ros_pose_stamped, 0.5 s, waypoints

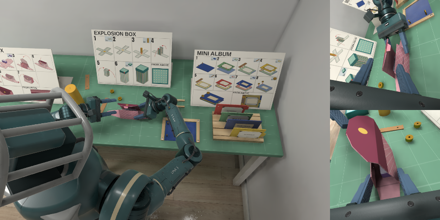R 482 41 30, -25 75 -61, 95 32 0, 53. L 418 124 127, 72 -54 -42, -59 -19 -78, 51. Base. Camera -4 -377 1056, 46 24 -85, 43 -90 -3
right_pose: {position: {x: 0.4825, y: 0.0411, z: 0.0296}, orientation: {x: -0.523, y: -0.728, z: -0.259, w: 0.360}}
right_gripper: {position: 0.0529}
left_pose: {position: {x: 0.4180, y: 0.1236, z: 0.1266}, orientation: {x: -0.561, y: 0.629, z: -0.527, w: 0.106}}
left_gripper: {position: 0.0506}
base: {forward: 0.0000, left: 0.0000, turn_left: 0.000}

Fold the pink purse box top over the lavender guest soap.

right_pose: {position: {x: 0.4835, y: 0.0408, z: 0.0298}, orientation: {x: -0.522, y: -0.725, z: -0.264, w: 0.363}}
right_gripper: {position: 0.0526}
left_pose: {position: {x: 0.4292, y: 0.1233, z: 0.1466}, orientation: {x: -0.687, y: 0.625, z: -0.362, w: 0.078}}
left_gripper: {position: 0.0766}
base: {forward: 0.0002, left: -0.0004, turn_left: 0.000}
